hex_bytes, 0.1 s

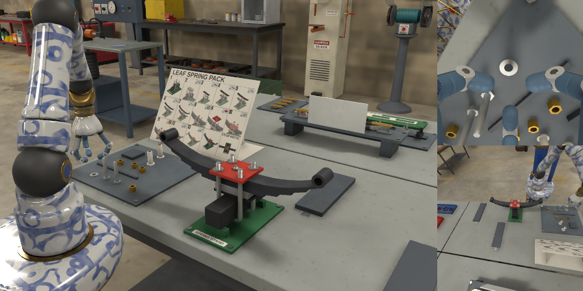R -414 516 1175, 1 100 -2, 47 1 88, 36, tips 0 -26 132, 23 13 133, -23 13 132. Base. Camera 1441, -1 38 93, 100 2 0

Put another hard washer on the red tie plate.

801803810800800800BE3800800800800800800800800800800800800
